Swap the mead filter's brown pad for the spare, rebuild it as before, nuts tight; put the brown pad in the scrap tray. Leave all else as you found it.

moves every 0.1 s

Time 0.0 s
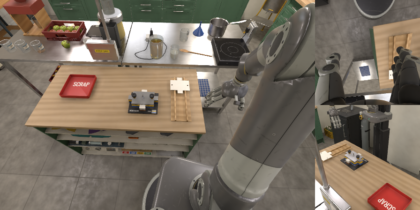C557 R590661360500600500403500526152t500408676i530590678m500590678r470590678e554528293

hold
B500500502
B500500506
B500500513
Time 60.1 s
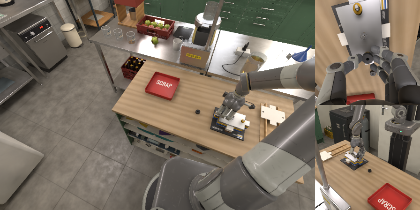C557 R604689364500600500441500419028t500474676i530518677m500525679r470520677e598548296

R500500499500503500500t500498500i500502500m500503500r500502500
R500501499500505500500t500497500i500503500m500504500r500504500
R500500500500510500500t500496500i500505500m500505500r500505500
R500499501500517500500t500492500i500511501m500506500r500509501
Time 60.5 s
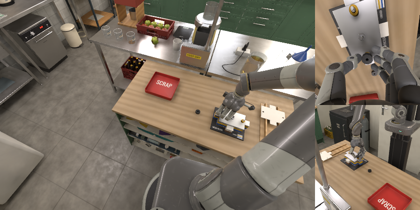C557 R604689363500600500434500425035t500471676i530521677m500529679r470523677e597547296

R500498501500526500500t500495500i500510501m500503500r500508501
R500498500500536500500i500508500m500501499
R500497500500545500500i500504500
R500497499500553500500
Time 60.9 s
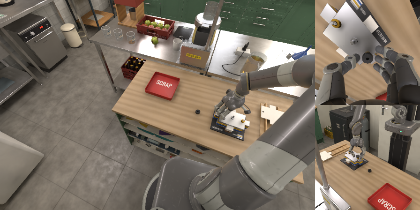C557 R604688364500600500405500470042t500466676i530531678m500532678r470531678e592545298

R500498499500556500500r500501500
R500499500500557500500
R500500500499557500500
R500500500499557500500
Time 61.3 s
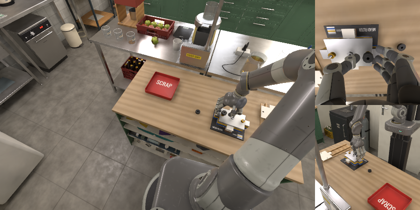C557 R604687363500600500411500545043t500466676i530531678m500532678r470531678e585543302

R500500500500557500500
R500499499500556500500
R499499499500556500500
R499500500500556500500
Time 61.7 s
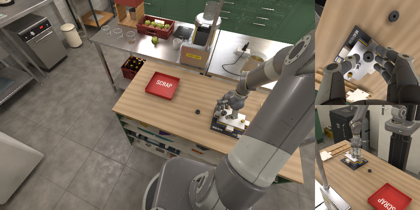C557 R604687363500600500489500599043t500466676i530531678m500532678r470531678e577542306

R499501500500556500500
R500500500500557500500
R500500500500557500500
R499500500500556500500
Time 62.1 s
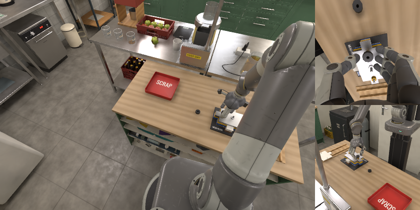C557 R603687363500600500570500572043t500466676i530531678m500532678r470531678e569542311

R499500500499556500500
R500500500499557500500
R500500501500556499500
R500500501500556499500
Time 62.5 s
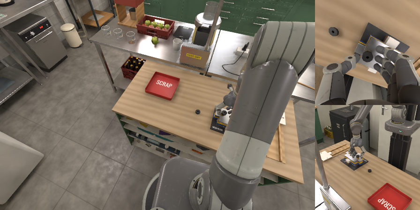C557 R603687363500600500600500492043t500466676i530531678m500532678r470531678e560544315

R500500500500557500500
R500500501500557500500
R500500500500556500500
R500500500500556499500
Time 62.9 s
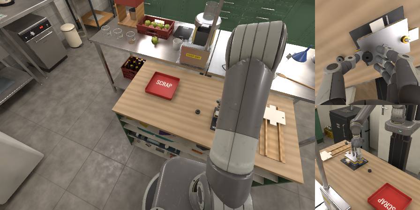C557 R603687364499600500557500418043t500466676i530531678m500532678r470531678e550547320

R501500500500556499500
R501500500500556500500
R501500500500557500500
R500500500500557500500
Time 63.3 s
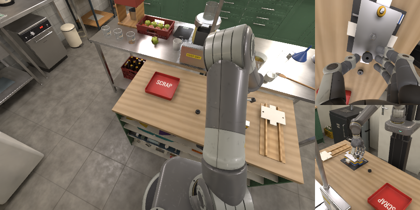C557 R604687364500600500473500404043t500466676i530531678m500532678r470531678e539553326

R500501500500556500500
R500503500500554500500
R500503500500543500500
R500503500500530500500
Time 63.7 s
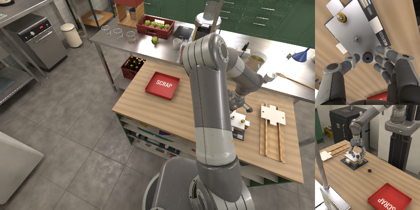C557 R604688364500600500412500452043t500466676i530531678m500532678r470531678e530562331

R501502499500516500500
hold
hold
hold
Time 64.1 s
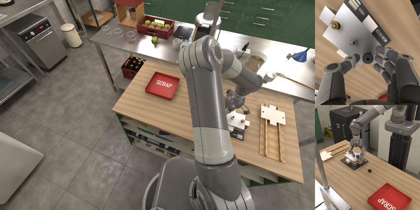C557 R604689363500600500406500465043t500466676i530531678m500532678r470531678e528564333

Rt500506499i500495500m500492500r500495500
R500500500500499500500m500490500
R500500500500498500500t500506500m500496500r500495500
R500500500500496500500t500505500i500495500m500501500r500495500
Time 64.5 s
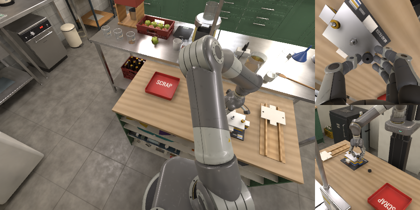C557 R604689364500600500407500463032t500471676i530526678m500527678r470527678e529563332

R501500500500492500500t500505500i500496500r500495500
R501500500500487500500t500501500i500499500m500499500r500499500
R500499500500478500500t500510497i500497499m500492498r500496498
R499500501500469500500t500518492i500492497m500487496r500492496
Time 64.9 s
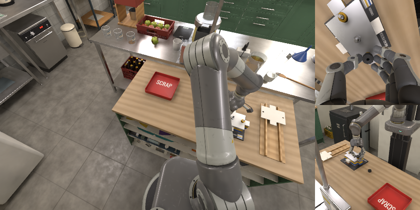C557 R604689364500600500421500439029t500474676i530523677m500526678r470522677e531561331

R499500500500459500500t500527487i500487495m500483494r500487495
R498499500500450500500t500525489m500484495
R498499499500447500500t500525489i500493498m500482495r500493498
R497499498500446500500t500523491r500497500
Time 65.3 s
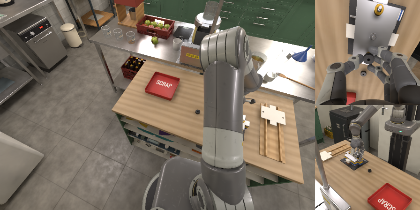C557 R604689364500600500475500403026t500478674i530511673m500527678r470511673e539554327

R498499497500446500500t500521492i500500501
R498499496500446500500t500519493i500502501m500482495r500501501
R499499495500446500500t500516494i500503501m500486496r500503501
R499499495500446500500t500513495i500504502m500488497r500504502
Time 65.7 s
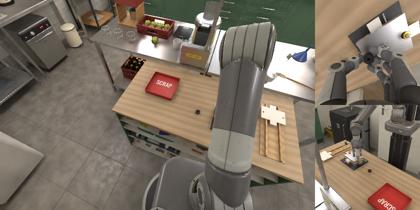C557 R603689364500600500563500422027t500477675i530512674m500527678r470511674e549549322

R500500495500446500500t500511496i500505502m500489497r500505502
R501500495500446500500t500509497r500504502
R501499496500446500500t500508497i500504501r500504501
R502500496499446500500
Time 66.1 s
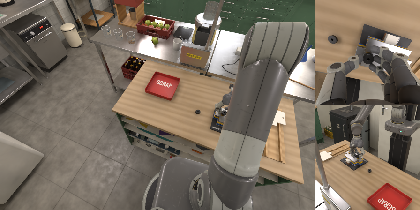C557 R603688364501600500600499495027t500476675i530517676m500527678r470516676e558545317

R502500496499447501500
R502500497500447501500t500511496i500499500r500499500
R502500497500446500500t500513496m500488497
R503500498500446500500t500514495i500498499r500498499
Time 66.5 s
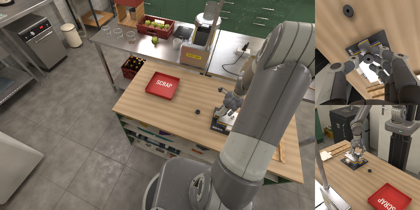C557 R603688364500600500571500570027t500477675i530517676m500527678r470516676e566543312

R503500498500446500500i500498499m500487496r500498499
R503500499500446500500t500512496i500499500m500487497
R503500500500446500500t500511496
R503500500500446500500r500500501
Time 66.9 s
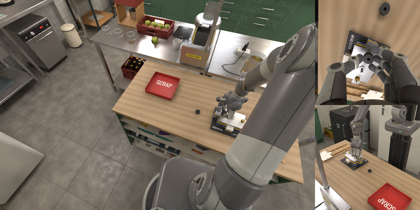C557 R603688363500600500496500600027t500477675i530516676m500527678r470515675e575542308

R502500500500446500500t500510497m500488497r500501501
R502500501499446500500t500509497i500501500
R501500501499446500500t500508498i500502501m500490498
R501500501500446500500t500507498m500491498r500502501
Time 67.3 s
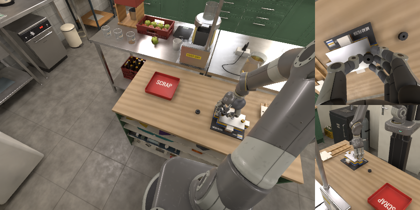C557 R604688363500600500423500564027t500476676i530517676m500527679r470516676e582543304

R501500501500446500500t500507498i500502501m500490498
R500501501500446500500t500506498m500492498r500502500
R499501501500447500500t500505498i500502500r500502500
R499500501500447500500t500504499m500493498r500502500
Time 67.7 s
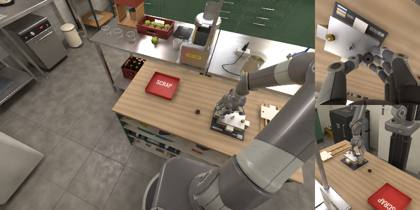C557 R604688364500600501401500486028t500476676i530519677m500527679r470518677e590545300

R499501500499446500500m500492498
R499501500499448500500t500508498i500499500m500491497r500499500
R499500500500458501500t500510497m500490498
R499500500500470501500m500490497
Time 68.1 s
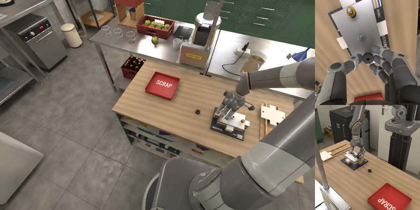C557 R604688364500600500434500425027t500476676i530519677m500526679r470518677e597547296

R499499499500484500500i500499500r500499500
R499498499t500508498m500491498
R499496499t500507498i500501500m500492498r500501500
R499495499t500506498
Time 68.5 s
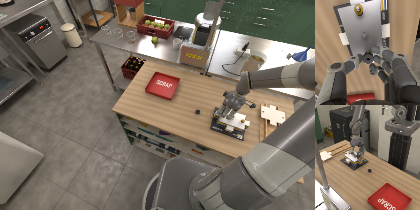C557 R604687364500600500441500419028t500476676i530518677m500527679r470518677e598547295

R499494499t500504499i500502501m500493498
R499494499r500502501
hold
Rt500503499i500501500m500494498
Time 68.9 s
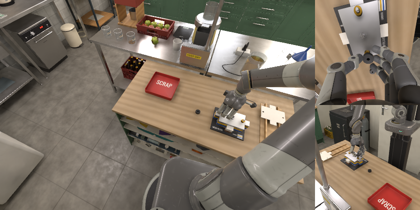C557 R604685364500600500441500419028t500475676i530520678m500527679r470519678e597546294

Rt500502499i500501500r500501500
hold
R500498500
R500495500t500504499
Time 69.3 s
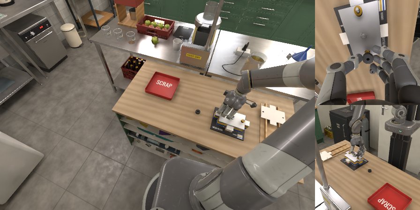C557 R604685364500600500441500420029t500474676i530521678m500526679r470520678e597546294

R498491501t500505499m500493498
R492487503500502500500r500499500
R483486507500505500500
R470489513500509500500
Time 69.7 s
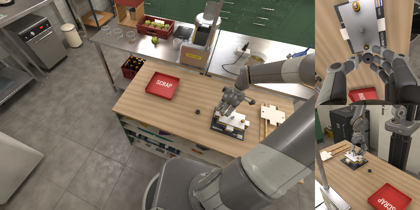C557 R598679366500600500436500423028t500475676i530521678m500526679r470519677e594543293

R458492518500512500500
R449496521499514500500
R444499523500515500500t500505498i500499500
R443500524500516500500t500506498
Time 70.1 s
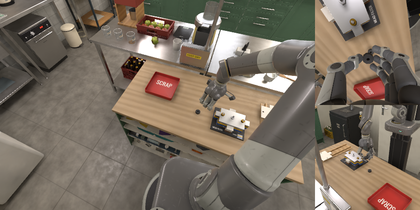C557 R575678375500600500421500439028t500475676i530520678m500526679r470519677e583542301

R443500524500516500500m500492498
R446502522500515500500t500507498i500499499r500499499
R449506521500514500500
R459514517501512501500m500491498r500499500
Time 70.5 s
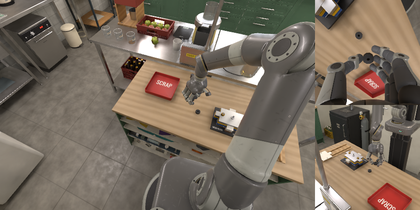C557 R554679384501600499410500457028t500476676i530519677m500527679r470518677e572545313

R470522513501509501500
R482531508500505500500m500490497
R490537504500502500500
R496539501t500505499m500492498
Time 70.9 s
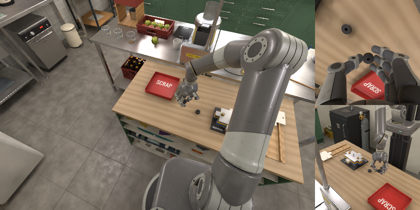C557 R544694388500600499406500465028t500476676i530519677m500527679r470518677e567553323

R500538499
R501531499501500500500r500501500
R500523500t500504499i500501501
R500515500t500503499
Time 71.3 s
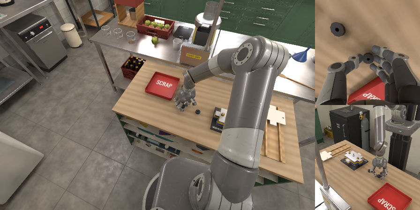C557 R544707388500600499406500465028t500476676i530520677m500527679r470519677e566561329

R501509500t500502499i500502501m500494498r500502500
R500505500
hold
Rm500494498
Rt500505499m500493498r500499500
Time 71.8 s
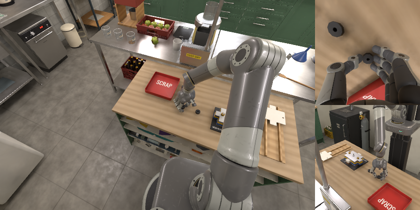C557 R544709388500600500406500465028t500475676i530521678m500526678r470520677e566563331

Rt500504499i500499500m500495499
Rt500501500i500499500m500498500r500499500
Rt500499500i500501500m500501500r500501500
R500500500t500497500i500503500m500502500r500503500
Rt500496500i500505500m500503500r500505500
Rt500495500i500505500m500504500r500506500
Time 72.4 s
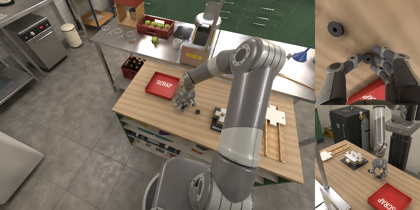C557 R544709388500600500406500465033t500472676i530523678m500528679r470522677e566563330

Rt500489499i500513500m500511499r500513500
Rt500482499i500520500m500518499r500520500
Rt500476500i500526501m500524500r500526501
Rt500473500i500527500m500526500r500528500
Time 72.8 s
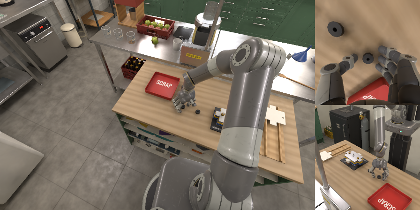C557 R544709388500600500406500465066t500457676i530542678m500545678r470541678e566563330

Rt500472500i500528500m500527500r500528500
Rt500471500i500528500m500522500r500524500
Rt500470499i500525500m500525500r500528500
Rt500477500i500518500m500521499r500523500
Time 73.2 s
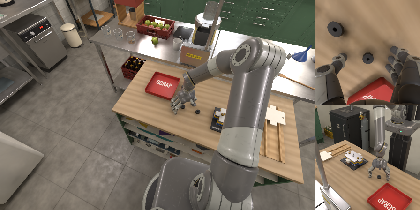C557 R544709388500600500406500465130t500423677i530577679m500577679r470575679e566563330

Rt500487500
Ri500508499
Rt500496499i500505499r500501500
hold
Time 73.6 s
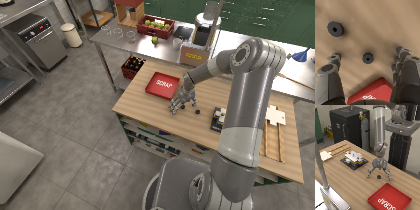C557 R544709388500600500406500465152t500410677i530590678m500591678r470590678e566563330

hold
hold
R500499500
R500496500
